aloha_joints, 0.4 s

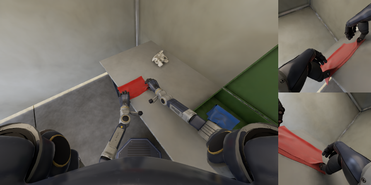R joints 48 34 -94 66 43 10 -6, 601 -71 32, 57 33 -75, 65 37 66, 28, tips 15 25 124, 21 68 125, 4 69 125, -13 69 121, -28 71 109. L joints 29 -18 -44 87 -111 -23 104, 484 93 34, 66 6 -75, -75 -7 -66, 28, tips 15 -25 124, 21 -68 125, 4 -69 125, -12 -69 122, -27 -71 109. Torso joints 620. Base. Head 0 57. Camera 103 -1 688, 54 0 -84, 0 -100 0
[0.500, -0.318, -0.765, 1.514, -1.946, -0.393, 1.817, 0.29, 0.015, -0.025, 0.124, 0.021, -0.068, 0.125, 0.004, -0.069, 0.125, -0.012, -0.069, 0.122, -0.027, -0.071, 0.109, 0.846, 0.590, -1.643, 1.150, 0.751, 0.182, -0.104, 0.29, 0.015, 0.025, 0.124, 0.021, 0.068, 0.125, 0.004, 0.069, 0.125, -0.013, 0.069, 0.121, -0.028, 0.071, 0.109, 0.620, 0.000, 0.000, 0.000, 0.000, 0.996]

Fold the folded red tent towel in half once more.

[0.469, -0.388, -0.762, 1.561, -1.960, -0.423, 1.794, 0.37, 0.015, -0.022, 0.124, 0.021, -0.071, 0.125, 0.004, -0.072, 0.125, -0.013, -0.072, 0.122, -0.027, -0.074, 0.109, 1.004, 0.588, -1.753, 1.249, 0.728, 0.157, -0.101, 0.37, 0.015, 0.022, 0.124, 0.021, 0.071, 0.125, 0.004, 0.071, 0.125, -0.013, 0.072, 0.121, -0.028, 0.074, 0.109, 0.620, 0.000, 0.000, 0.000, 0.003, 0.994]
